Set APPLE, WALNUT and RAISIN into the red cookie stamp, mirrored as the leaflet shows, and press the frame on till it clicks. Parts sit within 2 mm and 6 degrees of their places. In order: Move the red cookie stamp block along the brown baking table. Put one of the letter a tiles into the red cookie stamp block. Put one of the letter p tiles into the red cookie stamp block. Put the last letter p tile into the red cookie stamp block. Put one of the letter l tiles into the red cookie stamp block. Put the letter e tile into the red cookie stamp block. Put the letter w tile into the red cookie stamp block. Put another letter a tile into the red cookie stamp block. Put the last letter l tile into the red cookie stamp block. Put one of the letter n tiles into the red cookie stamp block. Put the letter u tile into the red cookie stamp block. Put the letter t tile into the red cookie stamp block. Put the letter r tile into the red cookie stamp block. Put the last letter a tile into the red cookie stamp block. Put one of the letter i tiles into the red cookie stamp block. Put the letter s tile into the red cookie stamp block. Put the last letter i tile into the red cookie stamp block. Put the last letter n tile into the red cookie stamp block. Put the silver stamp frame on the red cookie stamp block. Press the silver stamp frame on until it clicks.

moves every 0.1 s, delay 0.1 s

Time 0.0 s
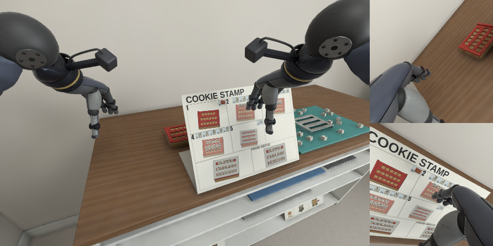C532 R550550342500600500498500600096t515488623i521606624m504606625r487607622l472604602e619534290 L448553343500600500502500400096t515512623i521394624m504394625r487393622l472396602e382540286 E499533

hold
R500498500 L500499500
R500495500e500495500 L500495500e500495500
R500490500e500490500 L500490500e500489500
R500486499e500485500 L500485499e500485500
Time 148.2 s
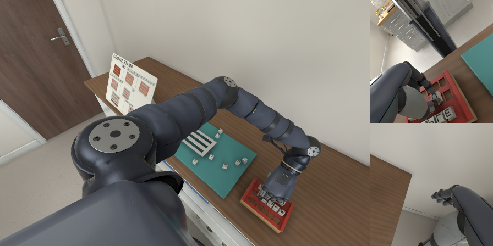C547 R621545250500600500585500552096t515488623i521606624m504606625r487607622l472604602e610530164 L572647304497600497567504574002t515464624i516440625m506455563r490457556l478458551e528568349 E559547

L500506500
L499504500
L500504500
L500504500
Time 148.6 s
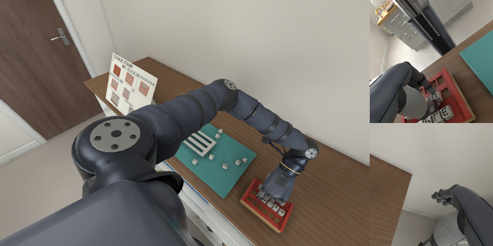C547 R621545250500600500585500552096t515488623i521606624m504606625r487607622l472604602e610530164 L573650304497600497567504574002t515464624i516440625m506455563r490457556l478458551e528570348 E559547

hold
hold
hold
Lt502491497i502509497
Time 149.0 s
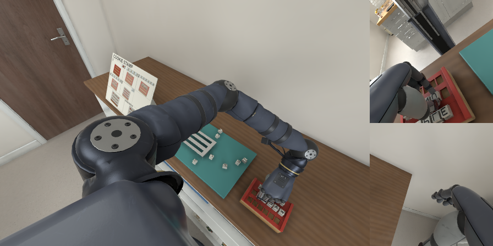C547 R621545250500600500585500552096t515488623i521606624m504606625r487607622l472604602e610530164 L573651304497600497567504574002t515464624i516440625m506455563r490457556l478458551e528571348 E559547

Lt501497499i501503499
Lt500501500i500499500
Lt499502500i499498500
Lt500503500i499497500
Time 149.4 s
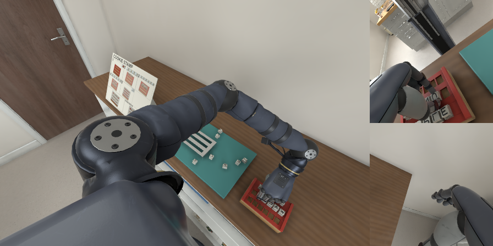C547 R621545250500600500585500552096t515488623i521606624m504606625r487607622l472604602e610530164 L573651304497600497567504574004t515465624i516438625m506455563r490457556l478458551e528571348 E559547

Lt500503500
Li500498500
Lt500503500m500500502r500502504l501502502
L500498500m500501507r500501504l500501503
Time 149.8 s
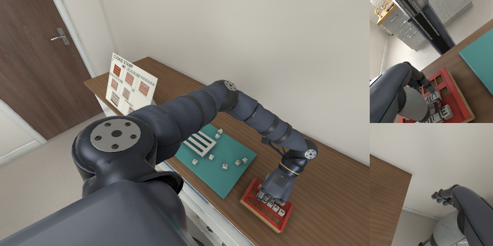C547 R621545250500600500585500552096t515488623i521606624m504606625r487607622l472604602e610530164 L573651304497600497567504574008t515468624i515436625m506455563r490457556l478458551e528571348 E559547

L500490500501500499500t500502500m500501505r500502507l501502505
L499483500503500497500l500500503
L498486506502498498500m500500502r500501505l500500503e494486508
L496492514501494500500r500500502l500500502
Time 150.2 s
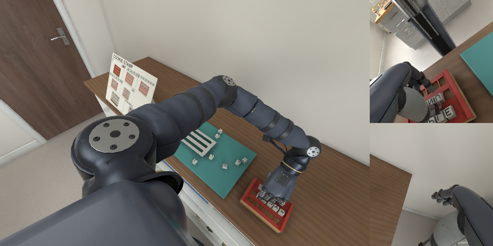C547 R621546250500600500585500552096t515488623i521606624m504606625r487607622l472604602e610530164 L572646305500600500567500574010t515470624i515435625m506456568r490460563l478460556e527568349 E559547

L494496525500489500500m500500502r500500502
L492498536500485500500m500500502r500500502l501500502
L489499546500480500500m500500502e466496521
L487499552500475500500m500500502l500500501e462495521
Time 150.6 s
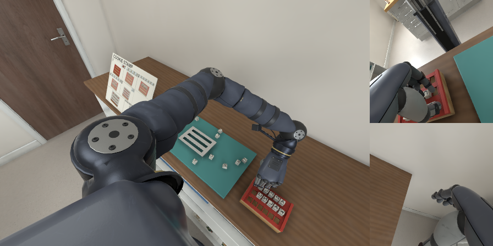C547 R621545250500600500585500552096t515488623i521606624m504606625r487607622l472604602e610530164 L569644318500600501552500586010t515470624i515435625m506457571r490460566l478460558e519565356 E559547

L487499554500473500500m500500502l500501501e459496519
L487500554500473500500m500500502e462498515
L486500554500473500500m500500502e464499512
L486501554500473500500e466499509
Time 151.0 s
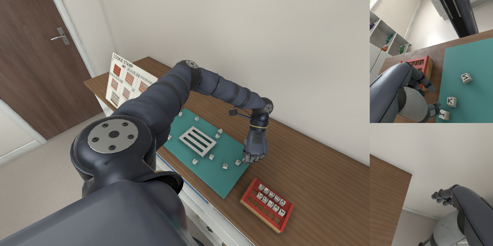C547 R621545250500600500585500552096t515488623i521606624m504606625r487607622l472604602e610530164 L564644342500600500513500599010t515470624i515435625m506457573r490460566l478461560e502564364 E559547

L485502553500474500500e470501507
L484502553500474500500e473501505
L483503553500474500500e475501503
L482504551501476500500e480502502
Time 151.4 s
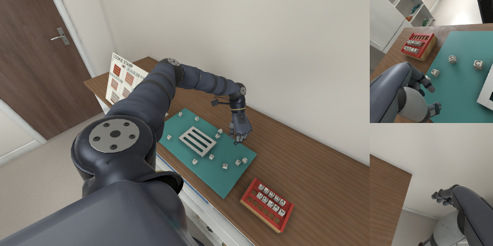C547 R621545250500600500585500552096t515488623i521606624m504606625r487607622l472604602e610530164 L557645366500600499472501596010t515470624i515435625m506457574r490460566l478461560e488564367 E559547

L483506545501480500500e486503501
L486506537501484500500
L489508526500489500500
L494507516500493500500
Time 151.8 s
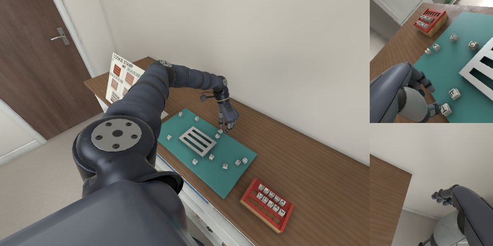C547 R621545250500600500585500552096t515488623i521606624m504606625r487607622l472604602e610530163 L550647384500600500445500584010t515470624i515435625m506457574r490460566l478461560e482565367 E559547

L497506507
L499503502
hold
hold
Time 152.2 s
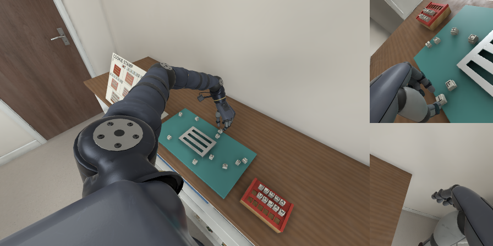C547 R621545250500600500585500552096t515488623i521606624m504606625r487607622l472604602e610530164 L548650388500600500442500581010t515470624i515435625m506457574r490460566l478461560e482567367 E559547

L500505499
L500511499500499499500
L500512500
L500510500501500500500
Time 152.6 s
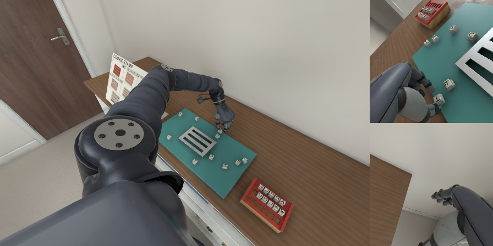C547 R621545250500600500585500552096t515488623i521606624m504606625r487607622l472604602e610530164 L548653387500600500441501581010t515470624i515435625m506457574r490460566l478461560e482569367 E559547

L500508500
L500505500
hold
hold
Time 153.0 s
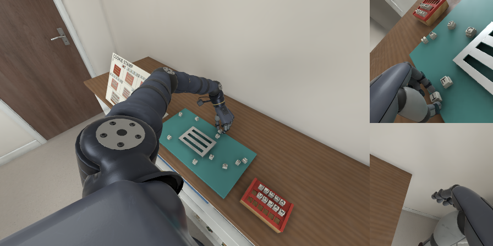C547 R621545250500600500585500552096t515488623i521606624m504606625r487607622l472604602e610530164 L548656387500600500442500581010t515470624i515435625m506457574r490460566l478461560e483571366 E559547

Lt500497500i500503500
Lt500496500i500504500
Li500504500
Lt500496500
Lt500497499i500504499r500500499
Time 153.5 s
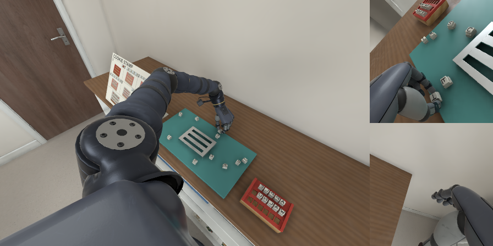C547 R621545250500600500585500552096t515488623i521606624m504606625r487607622l472604602e610530164 L548656387500600500442500581006t515468624i515438626m506457574r490460566l478461560e483571366 E559547

Lt501494498i501507498m500500498r500500497l501500498
Lm500500497
Lt500494498i501508498m500500497r500500497l501500497
Lt500494499i501506499m500500497r500500497
Lt500493498i501506498m500500497l500499498
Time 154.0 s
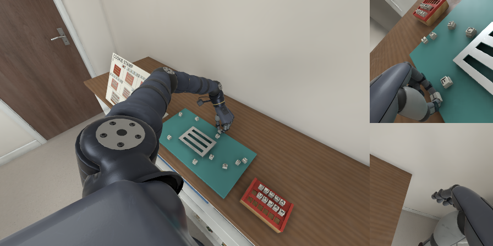C547 R621545250500600500585500552096t515488623i521606624m504606625r487607622l472604602e610530164 L548655388500600500442500581003t515466624i516440625m507457571r490460563l479461557e483571366 E559547

Lt501492498i501507498m500500497r500499498l500499498
L500499500t501490497i501508497m500500497r500499498l500499498
L500491500t501489497i501509497m500500497r500499498l500499498
L500482499499500500500t501488497i502511497m500500497r500499497l500499498
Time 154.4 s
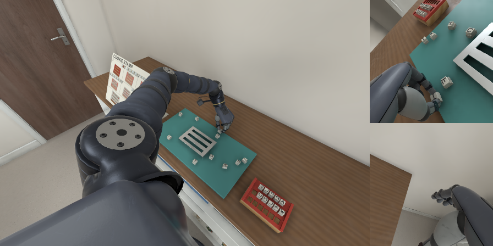C547 R621545250500600500585500552096t515488623i521606624m504606625r487607622l472604602e610530164 L548655387500600500442500581002t515466624i516441625m507457567r490459560l479460554e483570366 E559547

L501480497498502499500e496489502
L501483493497504498500i502512496m500499498r499499498l500499498e498491502
L504485481497509498500t501488496i502513496m500499498r499499498
L508487469499515500500
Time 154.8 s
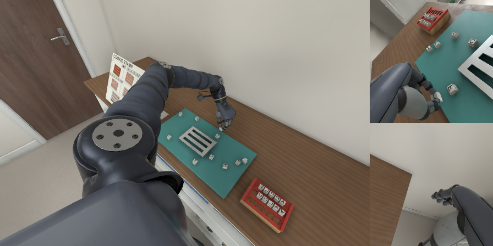C547 R621545250500600500585500552096t515488623i521606624m504606625r487607622l472604602e610530164 L549647385502600497445503584002t515465624i516441625m507456565r490458558l478458552e481566367 E559547

L511489458500520500500
L513491451500524500500e513494500
L514494447500526500500e520495499
L514496447499526500500e522498497
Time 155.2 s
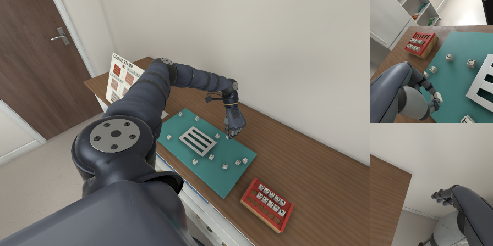C547 R621545250500600500585500552096t515488623i521606624m504606625r487607622l472604602e611530164 L554642365501600497476503597002t515465624i516441626m507456564r490458557l478458552e483564367 E559547

L513498447499526501500e528499496
L512499447500526501500
L512500447500526500500
L514500447499526500500
